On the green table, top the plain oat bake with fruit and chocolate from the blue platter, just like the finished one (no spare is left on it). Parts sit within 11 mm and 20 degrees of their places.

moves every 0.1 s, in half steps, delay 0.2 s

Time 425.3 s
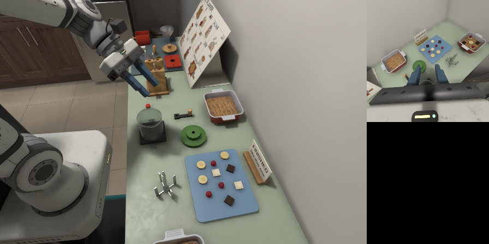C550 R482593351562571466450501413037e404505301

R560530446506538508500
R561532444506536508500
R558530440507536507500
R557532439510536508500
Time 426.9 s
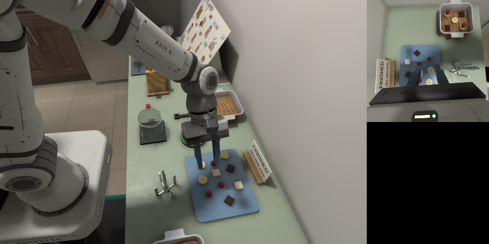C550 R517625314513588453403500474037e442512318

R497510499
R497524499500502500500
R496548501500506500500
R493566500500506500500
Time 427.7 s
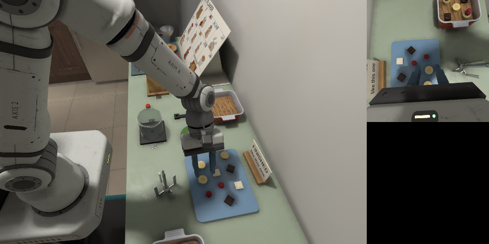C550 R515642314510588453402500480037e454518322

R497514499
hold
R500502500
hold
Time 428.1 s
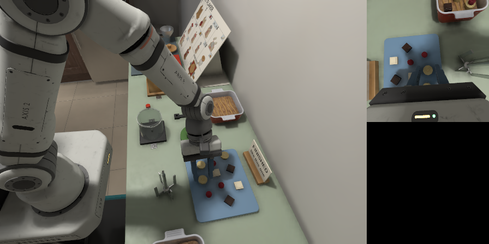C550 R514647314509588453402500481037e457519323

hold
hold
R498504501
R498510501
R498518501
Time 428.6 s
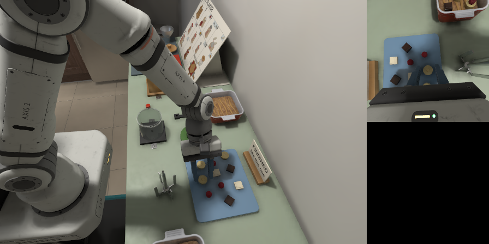C550 R514647314509588453402500481037e457520323

R500522500
R500518500
R500512500
R500506500
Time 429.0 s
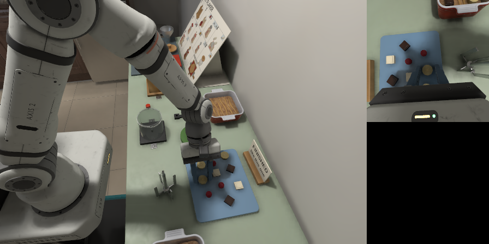C550 R514651314509588453402500481037e459521324

R500504500
hold
hold
R500498500500500500491
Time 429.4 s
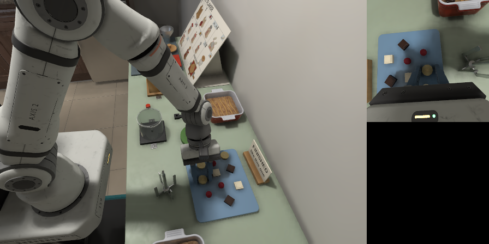C550 R514653314509588453402500481037e461522325

hold
hold
R500500500
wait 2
R500488500
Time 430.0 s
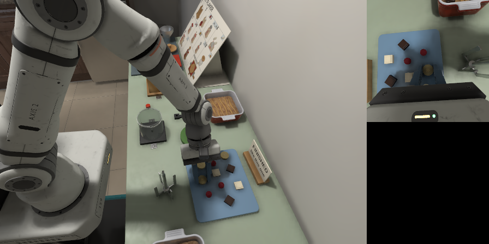C550 R514652314509588453402500481028e461522325

R499474503501498502500
R502454513500490500500
R505444528500480500500
R508450550500470500500
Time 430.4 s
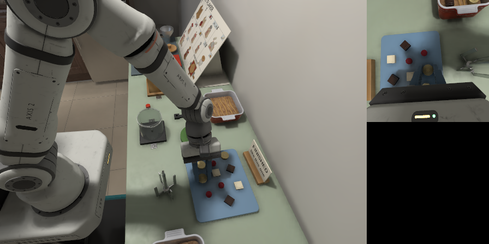C550 R515647315511588453402500478028e456519324

R513466564499466498500
R514482573497464499500
R515490575499464498500
R516494576500464500500
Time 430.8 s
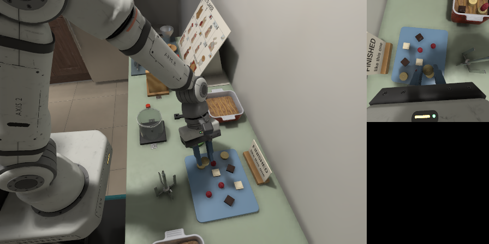C550 R517639326520587456409500458028e450516325

R515496577500462500500
R514498580499462498500
R515496582499464498500
R515496582500464500500
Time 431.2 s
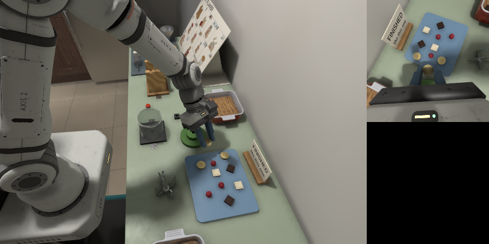C550 R520638346534587464427500432028e448517333

R515496582502464499500
R516496586501464497500
R516496586499462498500
R517496588499462498500
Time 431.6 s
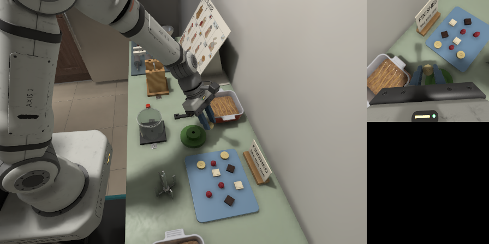C550 R523638361542587472445500416028e448518337

R516496591502464499500
R516496594502464499500
R516498591501464497500
R516500586501466497500
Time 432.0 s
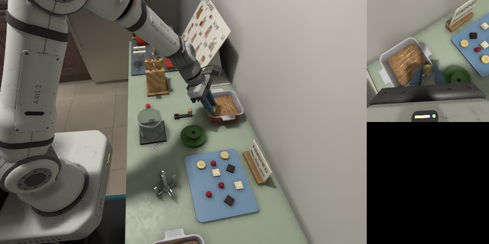C550 R527637381548586485470500405028e448521343

R513504576500470500500
R509508555500480500500
R505510528502488499500
R504506512
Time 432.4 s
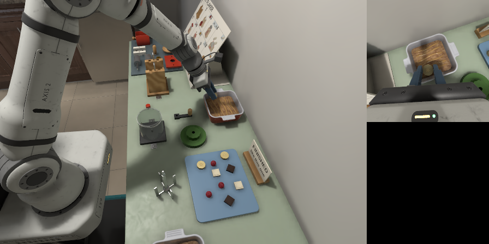C550 R530638399551586496494500400028e450525349

hold
R498502501
R498500501
R500500500
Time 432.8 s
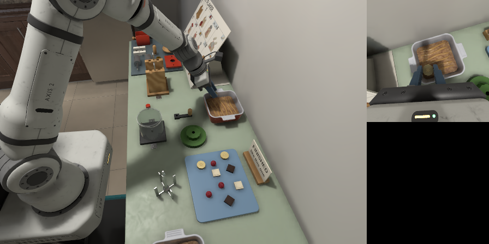C550 R530639402552586499497500400028e451527351

hold
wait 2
R500504493
R504512488
R503528491500502500500
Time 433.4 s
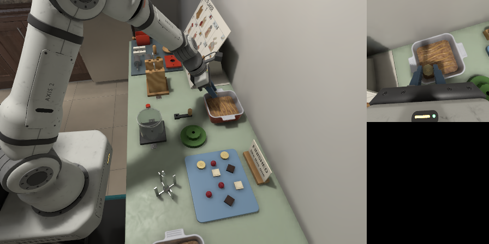C550 R530639402552586499497500400028e451527351

R502542496
R500536500
R500522500
R500510500
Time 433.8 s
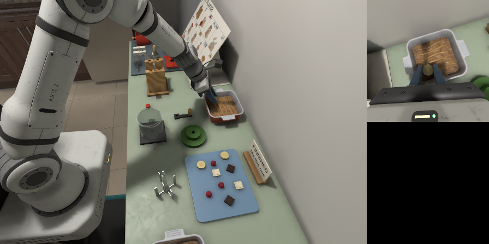C550 R531647400551586498496500400028e454530353

R500506500
hold
hold
hold
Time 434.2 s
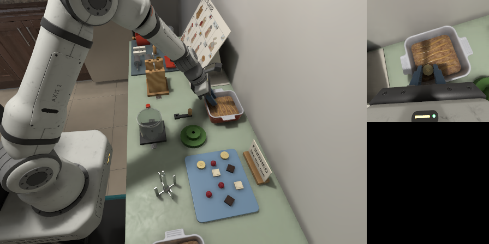C550 R531648400551586498496500400028e455531354

R500500500499500498507
hold
hold
hold
hold
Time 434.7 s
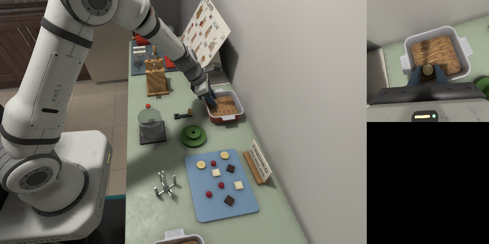C550 R531648400552585498496500400035e455531354

hold
R498486501
R499472498
R499454484501502502500
R502444464501504502503
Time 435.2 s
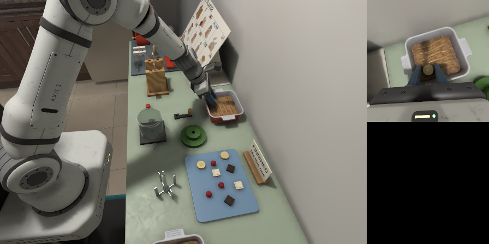C550 R531647400552585498496500400035e454530354

R504456432500508500500
R506480403498514501500
R508496392498516501500
R509504389498516501500
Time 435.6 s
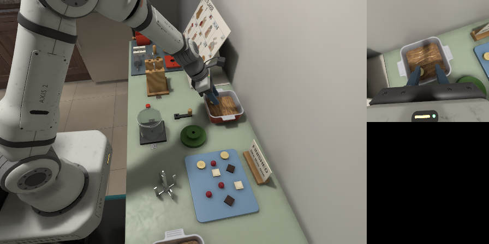C550 R531637389552586496492500400038e450524346

R507508391500518500500
R507510391501518502500
R507512391499518503500
R508514392498520501500
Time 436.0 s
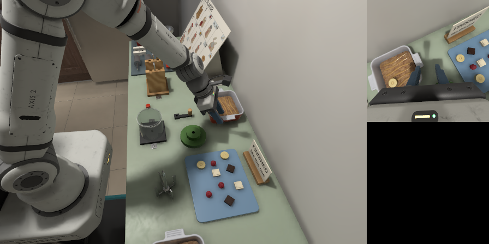C550 R534638362549586489477501403038e451519334

R508522402500518500500
R505530419500514500500
R504530449500510500500
R501524477
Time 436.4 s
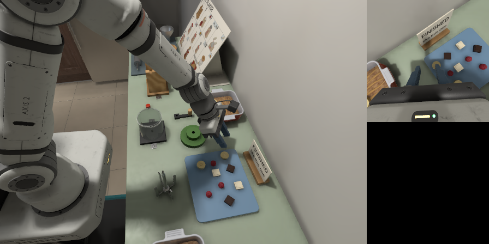C550 R535642343547587484466501406038e453518328

R500514493
R501506497
hold
R500500500
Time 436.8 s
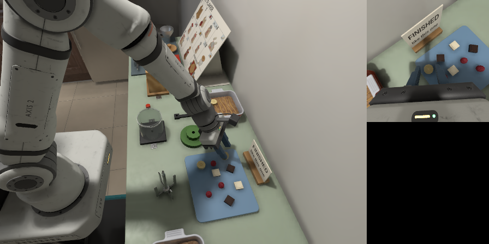C550 R535647338547587482463501407038e457520327

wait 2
R502504499
R503510498498502501500
R502518499
R500522500
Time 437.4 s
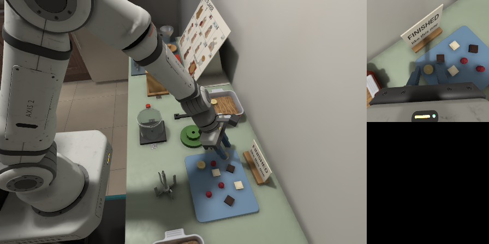C550 R535647338547587482463500407038e457520327

R500518500
R500512500
R500508500
hold
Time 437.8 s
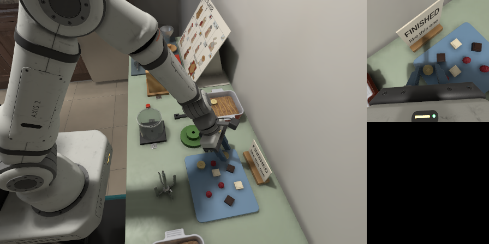C550 R536651338546587481463500407038e460522328

hold
R500500500499500498490
hold
R500500500500500500500
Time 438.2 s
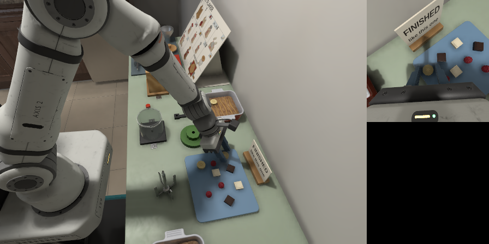C550 R536652338546587481463500407038e461523328

hold
hold
hold
R499488498
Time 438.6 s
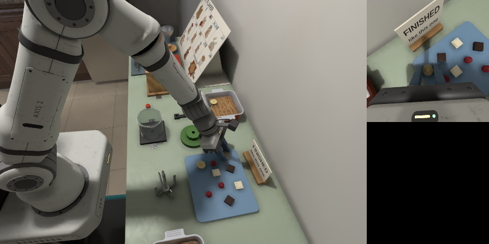C550 R536652338546586481462500407028e461523328

R499472503500498500500
R502452518500494500500
R509438538500486500500
R517446566499478498500
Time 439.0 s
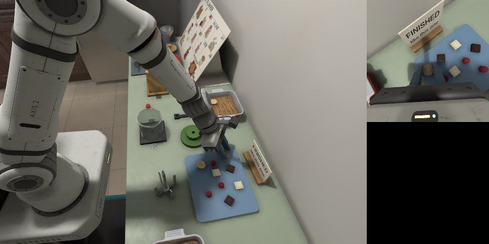C550 R536648338547586481464499407028e459522328

R522464589501474497500
R525482604502472499500
R528490607500470500500
R528494607499470498500
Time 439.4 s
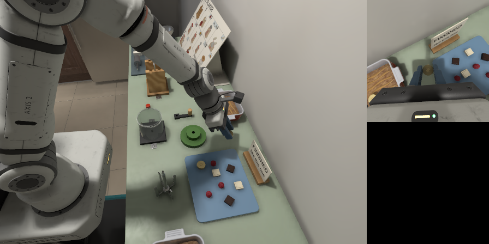C550 R540638354550586489479500402028e453519329

R528496604501472497500
R525498597501476497500
R522502585502478499500
R514508559502484499500
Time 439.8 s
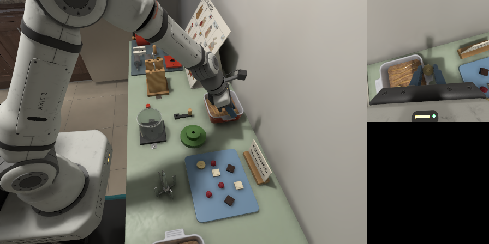C550 R547638379552585501503499400028e458525340

R507510532502492499500
R504506512
hold
R500500500
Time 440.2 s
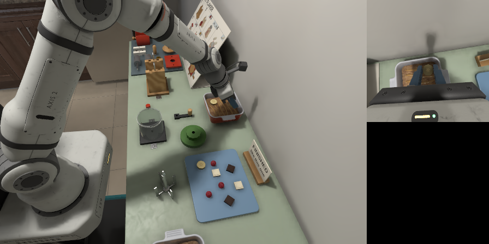C550 R549639388552585505510500401028e460528343

hold
R500500500
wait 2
R499506498500502500500
R498516497500506500500
R499530498500510500500
R500536500500510500500
